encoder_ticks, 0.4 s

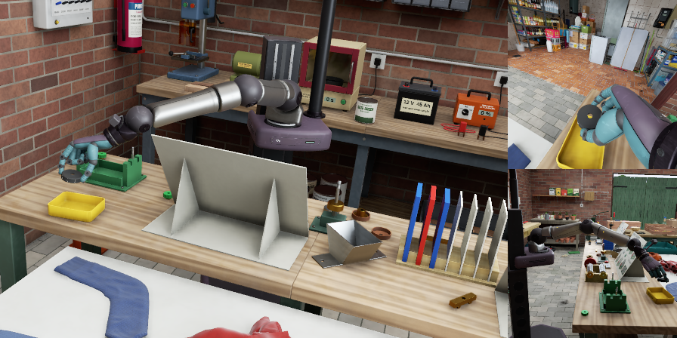R joints 34 77 -55 40 28 27 70, 536 -686 117, 42 -33 -85, -36 -92 18, 32, tips 15 15 125, 15 80 125, 6 45 63, -10 43 56, -22 42 51. Torso joints 697. Base. Camera 1991 -454 733, -91 17 -37, 15 98 9
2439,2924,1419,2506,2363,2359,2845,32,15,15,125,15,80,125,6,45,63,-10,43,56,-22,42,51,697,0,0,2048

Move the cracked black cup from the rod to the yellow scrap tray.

2428,2931,1421,2528,2364,2338,2850,17,16,28,123,16,68,124,6,45,63,-10,44,56,-22,42,51,697,0,0,2048
